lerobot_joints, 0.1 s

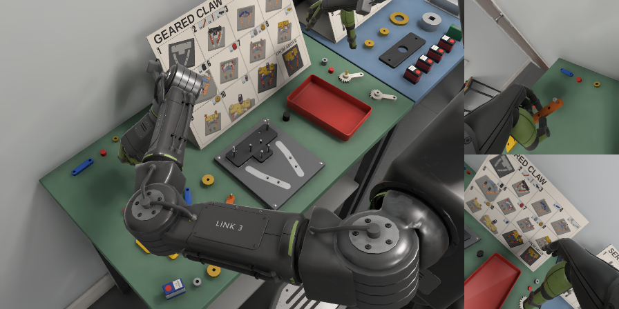R joints 85 73 -85 122 64 -63 45, 461 -279 182, -1 0 -100, 99 17 -1, 96, tips 15 -12 123, 21 106 124, 4 106 125, -13 107 122, -28 104 102. L joints 70 28 -78 80 41 -110 122, 554 233 78, 0 1 -100, -24 -97 -1, 4, tips 17 -33 106, 18 -59 108, 6 -45 63, -10 -43 56, -22 -42 51. Torso joints 387. Base. Camera 16 492 915, 40 -40 -82, -70 -71 0
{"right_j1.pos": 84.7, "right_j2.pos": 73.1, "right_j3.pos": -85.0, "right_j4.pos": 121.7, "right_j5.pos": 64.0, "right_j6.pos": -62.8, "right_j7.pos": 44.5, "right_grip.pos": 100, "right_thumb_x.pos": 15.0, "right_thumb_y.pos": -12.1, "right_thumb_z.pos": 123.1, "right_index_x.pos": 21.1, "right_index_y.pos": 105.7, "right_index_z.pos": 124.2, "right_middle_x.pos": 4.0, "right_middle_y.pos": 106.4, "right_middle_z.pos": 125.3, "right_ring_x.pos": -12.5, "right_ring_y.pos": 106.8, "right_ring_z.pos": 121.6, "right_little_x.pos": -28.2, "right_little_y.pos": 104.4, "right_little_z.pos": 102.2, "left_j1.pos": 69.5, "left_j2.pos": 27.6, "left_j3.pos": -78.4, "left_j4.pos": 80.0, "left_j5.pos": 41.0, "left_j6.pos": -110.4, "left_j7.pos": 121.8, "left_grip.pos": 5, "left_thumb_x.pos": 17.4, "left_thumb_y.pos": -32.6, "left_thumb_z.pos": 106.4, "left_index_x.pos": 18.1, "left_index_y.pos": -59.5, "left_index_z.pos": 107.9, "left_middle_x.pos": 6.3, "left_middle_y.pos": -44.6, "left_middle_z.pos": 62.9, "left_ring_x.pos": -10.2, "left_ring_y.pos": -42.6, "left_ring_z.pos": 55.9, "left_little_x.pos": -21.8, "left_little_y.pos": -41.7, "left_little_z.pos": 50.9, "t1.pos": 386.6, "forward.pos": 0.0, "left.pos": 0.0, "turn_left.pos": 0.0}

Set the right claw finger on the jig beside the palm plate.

{"right_j1.pos": 84.7, "right_j2.pos": 73.1, "right_j3.pos": -85.0, "right_j4.pos": 121.7, "right_j5.pos": 64.0, "right_j6.pos": -62.9, "right_j7.pos": 44.5, "right_grip.pos": 100, "right_thumb_x.pos": 14.9, "right_thumb_y.pos": -12.0, "right_thumb_z.pos": 123.1, "right_index_x.pos": 21.1, "right_index_y.pos": 105.6, "right_index_z.pos": 124.3, "right_middle_x.pos": 3.9, "right_middle_y.pos": 106.3, "right_middle_z.pos": 125.3, "right_ring_x.pos": -12.6, "right_ring_y.pos": 106.7, "right_ring_z.pos": 121.6, "right_little_x.pos": -28.2, "right_little_y.pos": 104.3, "right_little_z.pos": 102.2, "left_j1.pos": 69.0, "left_j2.pos": 31.4, "left_j3.pos": -80.5, "left_j4.pos": 92.6, "left_j5.pos": 38.9, "left_j6.pos": -106.7, "left_j7.pos": 114.4, "left_grip.pos": 0, "left_thumb_x.pos": 17.4, "left_thumb_y.pos": -35.6, "left_thumb_z.pos": 104.8, "left_index_x.pos": 18.8, "left_index_y.pos": -54.8, "left_index_z.pos": 105.7, "left_middle_x.pos": 6.3, "left_middle_y.pos": -44.7, "left_middle_z.pos": 62.8, "left_ring_x.pos": -10.4, "left_ring_y.pos": -42.7, "left_ring_z.pos": 55.7, "left_little_x.pos": -21.4, "left_little_y.pos": -41.6, "left_little_z.pos": 51.0, "t1.pos": 386.6, "forward.pos": -0.1, "left.pos": -0.2, "turn_left.pos": 0.0}
